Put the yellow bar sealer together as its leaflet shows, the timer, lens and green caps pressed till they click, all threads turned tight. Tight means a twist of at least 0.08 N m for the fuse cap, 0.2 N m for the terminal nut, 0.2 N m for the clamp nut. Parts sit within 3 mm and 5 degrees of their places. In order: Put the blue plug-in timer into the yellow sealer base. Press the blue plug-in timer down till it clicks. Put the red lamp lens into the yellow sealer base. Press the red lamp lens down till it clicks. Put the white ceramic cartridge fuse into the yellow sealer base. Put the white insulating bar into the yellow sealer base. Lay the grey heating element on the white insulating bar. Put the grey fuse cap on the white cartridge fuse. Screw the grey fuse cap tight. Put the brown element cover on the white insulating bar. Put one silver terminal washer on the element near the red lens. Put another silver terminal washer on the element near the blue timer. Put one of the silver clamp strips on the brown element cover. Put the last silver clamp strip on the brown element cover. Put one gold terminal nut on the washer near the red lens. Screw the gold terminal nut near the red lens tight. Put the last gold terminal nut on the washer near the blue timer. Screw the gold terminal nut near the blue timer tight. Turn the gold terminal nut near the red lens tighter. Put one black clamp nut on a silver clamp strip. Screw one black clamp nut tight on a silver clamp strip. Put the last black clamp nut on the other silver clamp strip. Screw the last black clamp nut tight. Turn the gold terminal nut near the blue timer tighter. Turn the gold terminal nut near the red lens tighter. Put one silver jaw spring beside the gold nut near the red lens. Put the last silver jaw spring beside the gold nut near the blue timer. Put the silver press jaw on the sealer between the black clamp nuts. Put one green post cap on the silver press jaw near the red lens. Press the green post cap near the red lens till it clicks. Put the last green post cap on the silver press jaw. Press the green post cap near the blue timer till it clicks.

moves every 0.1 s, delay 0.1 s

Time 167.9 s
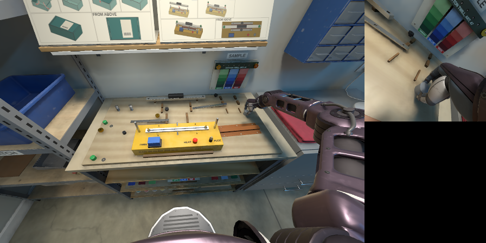C549 R597623374501600500503500600010t513523604i513555605m505537556r492533551l483533546e595554288

R494472494500497501500
R488471490500492500500t501509498m500501498r499501498l500501499
R482477484500487500500e513487484
R477484480500483500500e513491484
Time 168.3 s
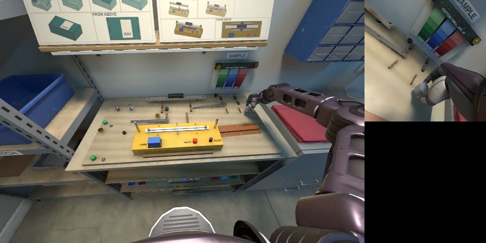C549 R594613372500600500496500600010t513523604i513555605m505537554r492534549l482534544e599549284

R474487477500480500500e513493483
R473488476500479500500r500501499l500501499
R473487476500479500500
R473487477500480500500
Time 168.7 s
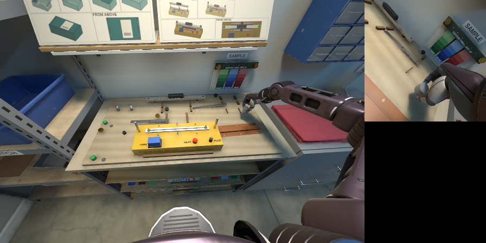C549 R584609364500600500470500596011t513523604i513555605m505537553r492534548l482535543e604547278

R473487477500480500500
R473488477500479501500
R473488477499479501500
R473488477499480500500
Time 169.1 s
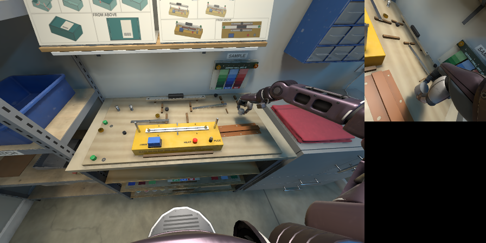C549 R574604355500600501445499584011t513523604i513555605m505537553r492535547l482535543e606547274

R473488477500480500500
R473488477500480500500
R473488477500480500500
R473488477499479500500e500495499
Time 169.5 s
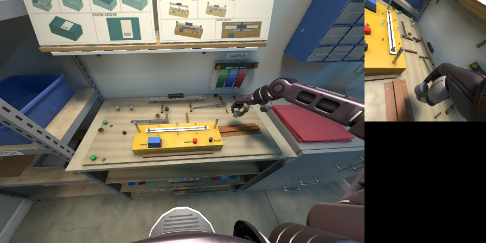C549 R564599347500600501425500566011t513523604i513555605m505537553r492535547l482535543e607547272

R473487477499479501500e499494501
R473488477499480500500
R473490477500480500500
R473493477500479500500
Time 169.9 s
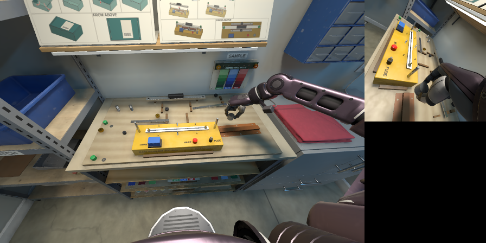C549 R553595338500600500409500542011t513523604i513555605m505537553r492535547l482535543e607545273

R474496478500480500500
R473500477499480500500
R473503477500480500500
R474506477500480500500
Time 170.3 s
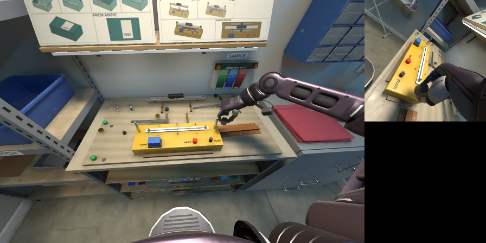C549 R543594329500600500401500516011t513523604i513555605m505537553r492535547l482535543e605545276

R475506478500480500500
R478509481499483500500e492499511
R483514486499488500500
R490514492500493501500
